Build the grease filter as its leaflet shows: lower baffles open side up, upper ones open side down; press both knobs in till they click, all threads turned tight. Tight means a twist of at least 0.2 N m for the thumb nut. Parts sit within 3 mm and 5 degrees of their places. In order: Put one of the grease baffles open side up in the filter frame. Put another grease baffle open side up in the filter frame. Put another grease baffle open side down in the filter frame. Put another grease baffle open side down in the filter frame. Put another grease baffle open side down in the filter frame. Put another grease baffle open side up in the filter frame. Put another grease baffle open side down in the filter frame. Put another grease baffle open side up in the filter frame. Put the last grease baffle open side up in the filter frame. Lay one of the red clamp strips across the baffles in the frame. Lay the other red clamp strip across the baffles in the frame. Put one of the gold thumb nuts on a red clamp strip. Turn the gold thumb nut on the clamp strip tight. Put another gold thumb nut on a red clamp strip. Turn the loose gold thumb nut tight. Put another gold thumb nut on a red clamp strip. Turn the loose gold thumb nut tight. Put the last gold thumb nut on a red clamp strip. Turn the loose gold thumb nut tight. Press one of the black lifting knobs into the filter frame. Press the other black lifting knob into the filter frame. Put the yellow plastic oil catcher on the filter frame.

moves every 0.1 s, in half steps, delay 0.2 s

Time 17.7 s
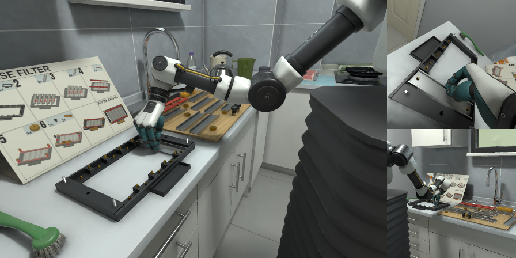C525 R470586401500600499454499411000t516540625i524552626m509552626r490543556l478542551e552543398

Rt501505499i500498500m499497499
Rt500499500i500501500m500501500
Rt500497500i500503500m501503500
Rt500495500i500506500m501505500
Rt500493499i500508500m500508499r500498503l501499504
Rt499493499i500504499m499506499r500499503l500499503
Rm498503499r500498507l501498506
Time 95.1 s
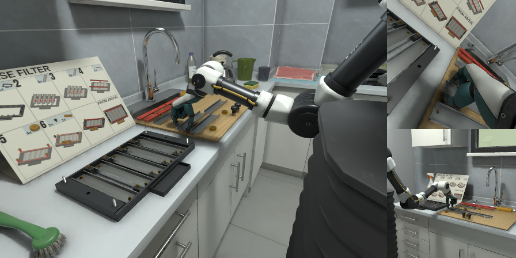C525 R491584435500600500412500548021t515522624i516571625m507544569r490540561l479539556e575553379

R495442489498500502500
R489412478495500503500
R485394466493500505500
R481386459491500505500
R480384457489500505500
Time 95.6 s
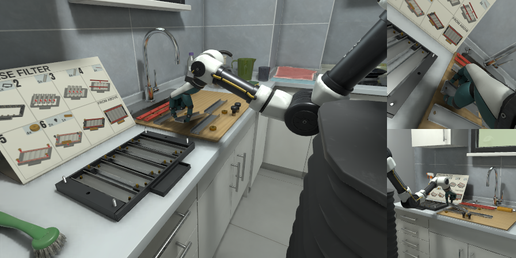C525 R489573433498600498412500548021t515522624i515571625m507544567r490541559l479541554e573552380

R479390461487500504500
R483396465485500506500
R489416476483498510500
R499442492481498509500
R515470522481500509500
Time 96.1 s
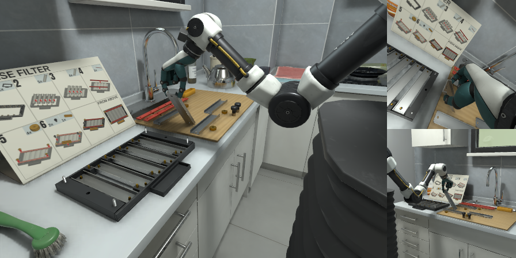C525 R484548424494599488412500548021t515522624i515571625m507544567r490541559l479541554e563547381

R528486548481500509500
R537494566482500512500
R541498570483500510500
R543504572485500508500
R542510574
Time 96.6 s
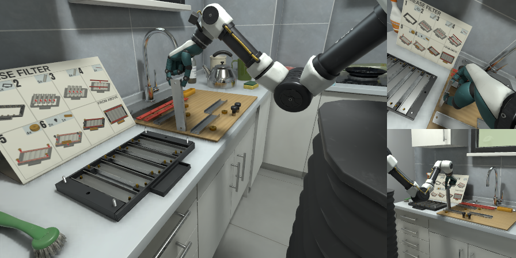C525 R489543432486595474412500547021t515522624i515571625m507544567r490541559l479541554e572542396

R546522581500502500500
R547532583508502497500
R547548583517500492500
R544564579524500489500
R539578570526500485500
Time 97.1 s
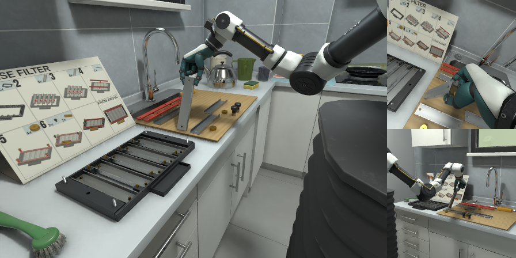C525 R499548451485595471412500548021t515522624i515571625m507544567r490541559l479541554e588534410

R534588561528500486500
R528594546528500486500
R522594533526500487500
R514582518519500491500
R507566509513500494500
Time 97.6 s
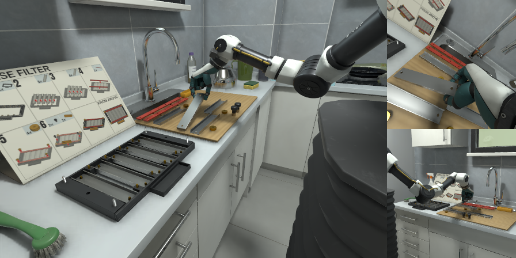C525 R508569468496600491412500547021t515522624i515571625m507544567r490541559l479541554e590536409

R504552503508500497500
R502540502506500499500
R502522500
hold
hold
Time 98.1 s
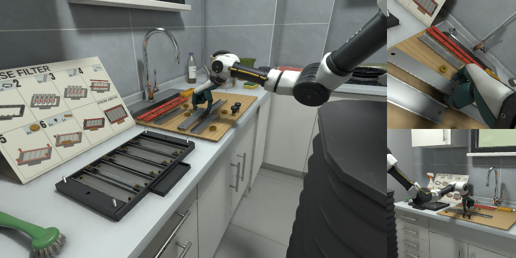C525 R510584471500600499412500547021t515522624i515571625m507544567r490541559l479541554e588541404

R501496496
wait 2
Rt500505499i501495499r500501500
Rt500502500i500498500
Rt500499500i500501500r500499500
Rt500497500i500503500r500499500
Rt500495500i500505500
hold
Rm500500503r500500502l500500502
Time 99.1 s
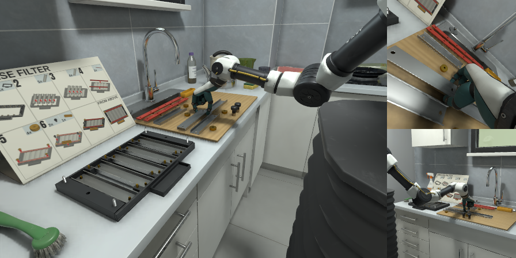C525 R510584471500600500412500547024t515520624i515573625m507544567r491540559l479540554e588541404

Rt500499500m500500505r499500503l500500503
R500494498r499500503
R497480492m500500502r500500502
R492468483r500500502l500499501
R480470457m500500501r500500502l500499502
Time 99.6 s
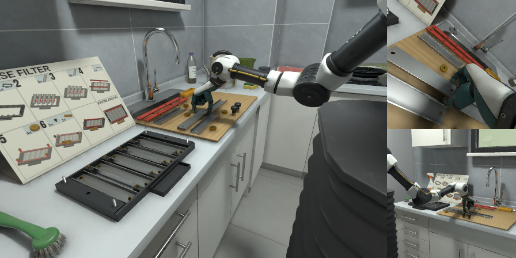C525 R509584471500600500412500547029t515517624i515576626m507544571r490540562l478540556e588541404

R467484433m500500502r500500502l500499502
R458498420r500500502
R462504426m500500502l501500501
R475516448
R487524474
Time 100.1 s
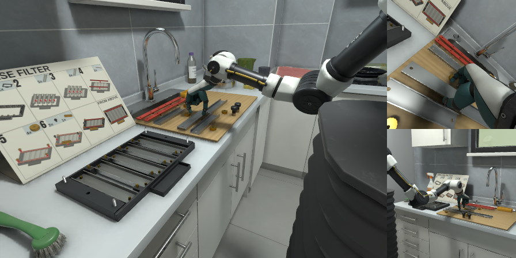C525 R503580458499600500412499547029t515517624i515576626m507544573r490540565l478539559e586545399

R497518492l500500501
R500506498
hold
hold
hold
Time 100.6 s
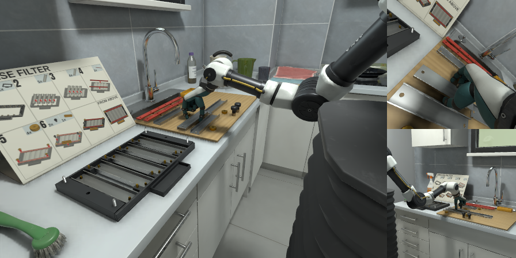C525 R500584454500600500412500547029t515517624i515577626m507544574r490540566l479539560e583548393

Rt500505500i500494500
hold
Rt500505500i500494500
Rt500505500i500495500
Rt501504499i501495499
Rt501511498i502488497m500500497r500500498l500500498
Rt502519495i503481494r500500497l501500497
Rt501520495i502481495m500500497
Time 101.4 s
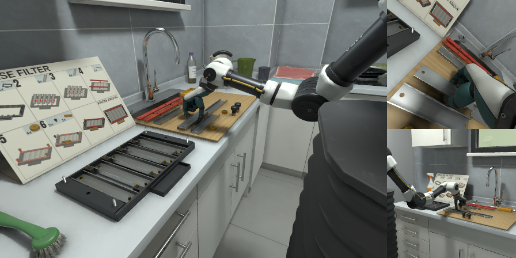C525 R500584454500600500412500547021t515521625i515571626m507544574r490540566l479539560e583548393

Rt502521495i502481495m500500497r500500497l501501497
Rm500500497r500500497
Ri503480494m500500497l500500498
Rm500500497r500500497l500500498
hold
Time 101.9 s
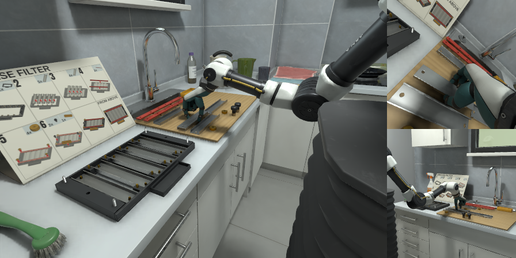C525 R500584454500600500412500547020t515522624i515569625m507544569r490540561l479540556e583548393

R502494498m500500497r500501497l500501498
R502478498
R501456496m500500497l500501498
R497428494500496500500m500501498r499501499
R494416487500490500500
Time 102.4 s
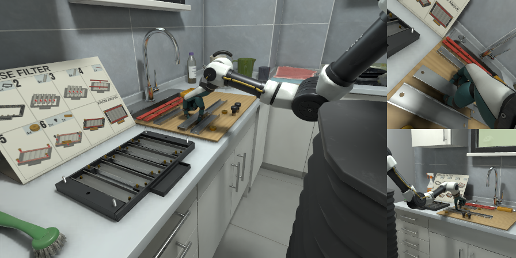C525 R500583454500600500412500547020t515522624i516569625m507544565r490541558l479541553e584548394

R485434474500478500500
R480466457500468498500m500500499r500501499
R473490448500462500500
R471494448500460500500
R471496448500458500500
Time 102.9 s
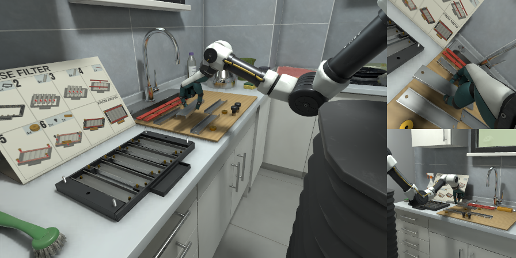C525 R498570450500600500407500536020t515522624i516569625m507545563r490542557l478541552e582545396

R473496448500458500500
R473496448500458500500
R475496448500460500500
R473496448500460500500
R473496448500460500500
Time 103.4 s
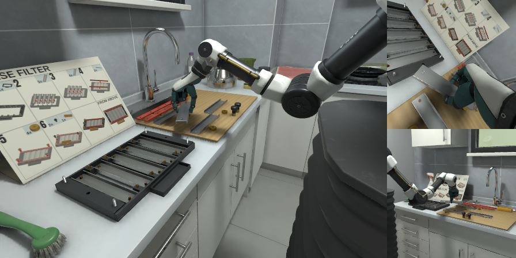C525 R491570438500600500400500503020t515522624i516569625m507545562r490542556l478541551e576545393

R471496448498460500500
R471494448498460500500
R473496448500460500500
R473496448500460500500
R473496448500458500500
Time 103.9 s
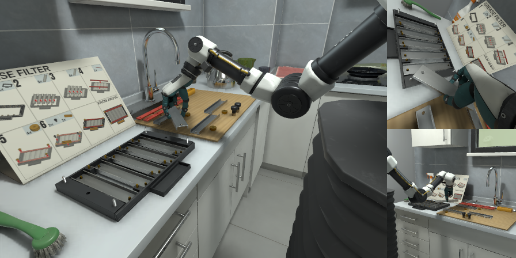C525 R484570426500600500405500470020t515522624i516569625m507545562r490542556l478541551e567544390

R473494448500458502500
R473494450500460502500
R473496448500460500500
R473496448500460500500
R473496448500460500500
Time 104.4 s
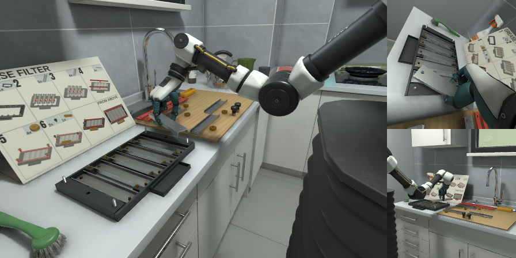C525 R477570414499600500420500440020t515522624i516569625m507545562r490542556l478541551e557540386

R475494450500462500500
R476496452500464500500
R479496459500468500500
R486496470500476500500
R492494483
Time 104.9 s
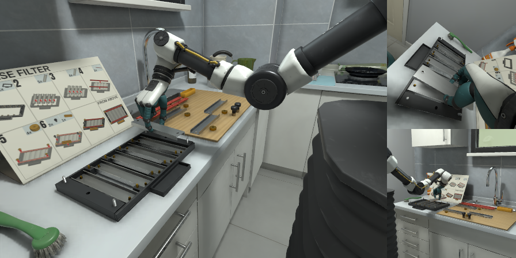C525 R471570402500600500443500418020t515522624i516569625m507545562r490542556l478541551e546534380

hold
Rt504521495r500501499
hold
hold
R501520496
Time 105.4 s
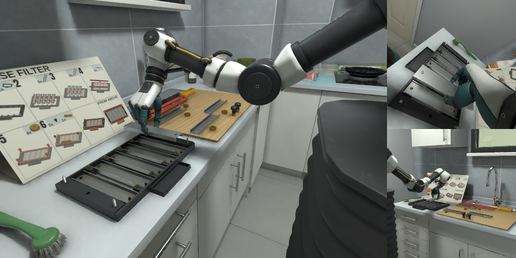C525 R469570399500600500452500412020t515522624i516569625m507545562r490542556l478541551e542531379

R499542496500502500500t501520495
R501556496
R499550496500502502500
R501538496
R501528496
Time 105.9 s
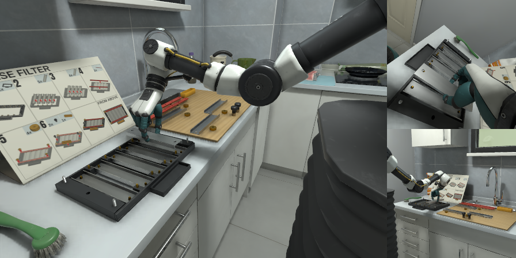C525 R468577399500600499452499413020t517522624i516569625m507545562r490543556l478541551e543532378

R502518498
R502514498
R502514498
hold
Rt500520495i502481495
